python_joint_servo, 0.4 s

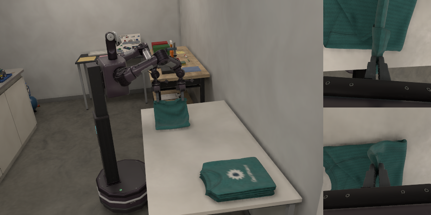R joints 118 18 -134 86 -70 26 -15, 532 -196 176, -6 -20 -98, -26 -94 21, 7. L joints 107 -1 -103 103 -60 14 1, 341 -136 185, -6 -21 -98, -25 -94 21, 5. Torso joints 752. Base. Camera -292 -2077 1048, 29 86 -41, 93 -35 -7
right.servo_j([2.053, 0.313, -2.338, 1.500, -1.229, 0.450, -0.259])
right.gripper.move(0.007)
left.servo_j([1.873, -0.010, -1.802, 1.790, -1.054, 0.241, 0.022])
left.gripper.move(0.005)
torso.move(0.752)
base.move(0.000, 0.000, 0.000)

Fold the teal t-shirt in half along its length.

right.servo_j([1.964, 0.208, -2.339, 1.408, -1.221, 0.432, -0.230])
right.gripper.move(0.006)
left.servo_j([1.809, 0.084, -1.868, 1.846, -0.989, 0.167, -0.039])
left.gripper.move(0.000)
